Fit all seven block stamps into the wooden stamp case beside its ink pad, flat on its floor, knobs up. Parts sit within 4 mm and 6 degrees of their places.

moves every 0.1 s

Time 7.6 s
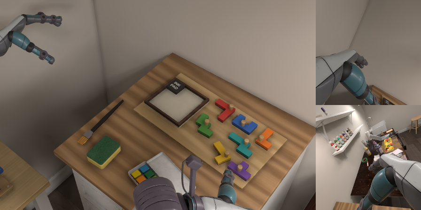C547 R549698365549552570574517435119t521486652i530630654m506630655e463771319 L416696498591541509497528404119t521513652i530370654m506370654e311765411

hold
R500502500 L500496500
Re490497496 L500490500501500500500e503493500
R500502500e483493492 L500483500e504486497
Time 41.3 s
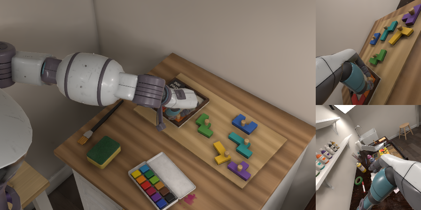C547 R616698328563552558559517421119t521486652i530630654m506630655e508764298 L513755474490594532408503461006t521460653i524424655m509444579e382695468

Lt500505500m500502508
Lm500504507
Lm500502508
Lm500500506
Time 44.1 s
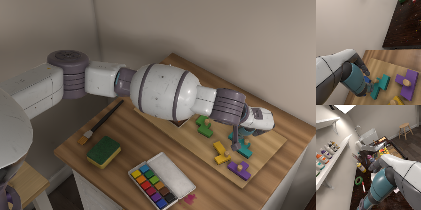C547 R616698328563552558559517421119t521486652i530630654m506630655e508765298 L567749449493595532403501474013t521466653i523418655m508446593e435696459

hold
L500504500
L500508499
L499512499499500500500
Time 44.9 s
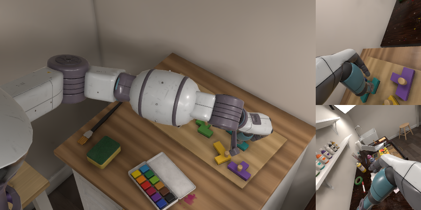C547 R616698328563552558559517421119t521486652i530630654m506630655e508765298 L566755448493595531403501474011t521464653i523421655m508446593e434699458

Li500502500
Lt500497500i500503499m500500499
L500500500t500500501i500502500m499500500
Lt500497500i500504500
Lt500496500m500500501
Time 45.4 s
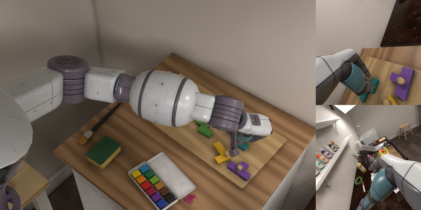C547 R616698328563552558559517421119t521486652i530630654m506630655e508765298 L566756448493595531403501474007t521462653i524425655m508446592e434699458

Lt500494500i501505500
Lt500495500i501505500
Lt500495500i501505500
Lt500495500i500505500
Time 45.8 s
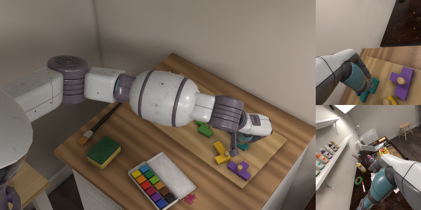C547 R616698328563552558559517421119t521486652i530630654m506630655e508765298 L566756448493595531403501474000t521456653i525430655m508446593e434699458

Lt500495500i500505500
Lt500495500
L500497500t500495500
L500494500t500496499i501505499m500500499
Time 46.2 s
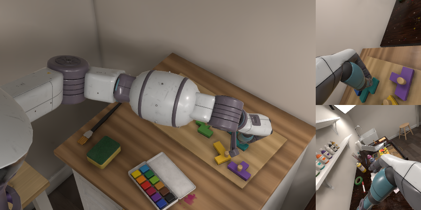C547 R616698328563552558559517421119t521486652i530630654m506630655e508765298 L566756448493595531403501474000t521451654i525434656m508446593e434699458

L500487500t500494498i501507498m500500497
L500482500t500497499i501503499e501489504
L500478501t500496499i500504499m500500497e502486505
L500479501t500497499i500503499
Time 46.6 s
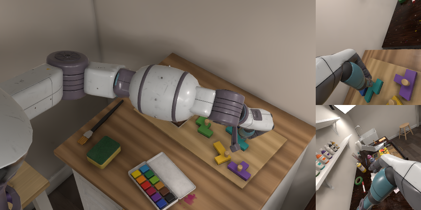C547 R616698328563552558559517421119t521486652i530630654m506630655e508764298 L566749448493595531403502474000t521452654i525436655m508446590e434696459

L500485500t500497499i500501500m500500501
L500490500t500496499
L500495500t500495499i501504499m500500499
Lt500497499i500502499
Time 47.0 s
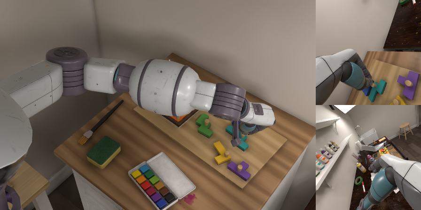C547 R616698328563552558559517421119t521486652i530630654m506630655e508764298 L566744448493595531403501474000t521451654i525435655m508446591e434694460

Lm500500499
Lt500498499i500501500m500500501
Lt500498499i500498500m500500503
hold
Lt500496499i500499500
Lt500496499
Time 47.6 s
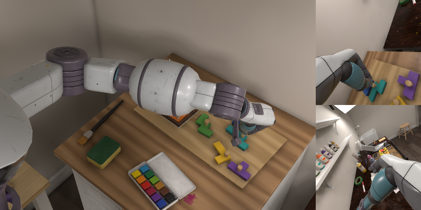C547 R616698328563552558559517421119t521486652i530630654m506630655e508764298 L566744448493595531403501474000t521453654i525436655m508446592e435694460

L499504504t500500499i499495501
L498508509501501500500t500507500i498485503m500500501
L497511514501502500500t500514500i498481501
L496511516t500513500i498481501
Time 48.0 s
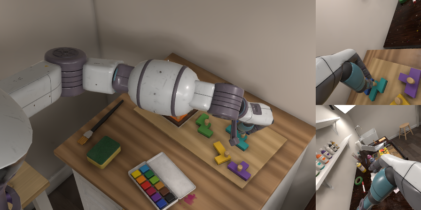C547 R616698328562552558559517421119t521486652i530630654m506630655e508764298 L566747451493595532403501476002t521458653i524427657m508446592e433694460

L497509513500502500500i498486499
L498507509i499496499
Lt501501500i500500499
hold
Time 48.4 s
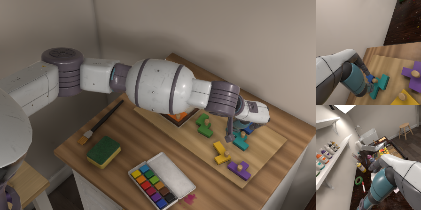C547 R616698328563552558559517421119t521486652i530630654m506630655e508764298 L565750455494595532403501477015t521467653i523416656m508446593e431695461

L500500500
Lt500499500
hold
L500501500
L500504500
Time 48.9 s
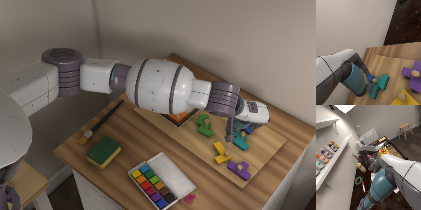C547 R616698328563552558559517421119t521486652i530630654m506630655e508764298 L565750455494595532403502477014t521466653i523417655m508446593e431695461

L499508500
L499512500
L500512500t500497500i500503500
L500510500t500498500i500502500
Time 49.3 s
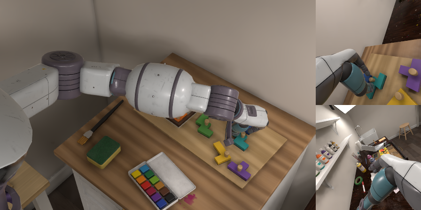C547 R616698328563552558559517421119t521486652i530630654m506630655e508764298 L565754455494595532403501477013t521465653i523418655m508446593e431697460

L500506500t500495499i500505499m500500499
L500504500t500498500i500502500m500500501
Lt500499500i500502500m500499500
Lt500497499i500504499m500500499
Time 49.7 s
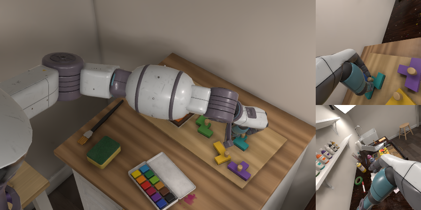C547 R616698328563552558559517421119t521486652i530630654m506630655e508764298 L565756455494595532403501477008t522462653i523422655m509445592e430698459

Lt500499500i500501500m500499500
Lt500496500i501504500m500500501
Lt500498501i500502501m500500501
Lt500497500i501504500
Lt500496500i501505500
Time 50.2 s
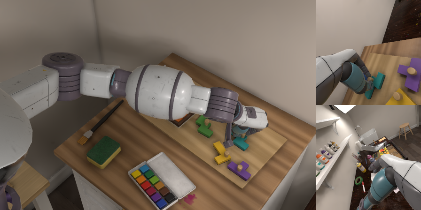C547 R616698328563552558559517421119t521486652i530630654m506630655e508764298 L565756455494595532403501477003t522459653i524425655m509445593e430698459

Lt500495500i501506500
Lt500498499i500503499
Lt500495498i500505497m500500498
Lt501492497i501509496m500501496
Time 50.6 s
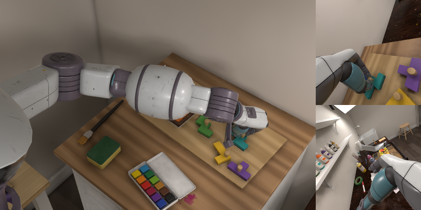C547 R616698328563552558559517421119t521486652i530630654m506630655e508764298 L565756455494595532403501477002t522459653i524427655m509445593e430698459

Lt501491497
Lm500500496
L500498500m500500496
L500495500m500500496e501494503
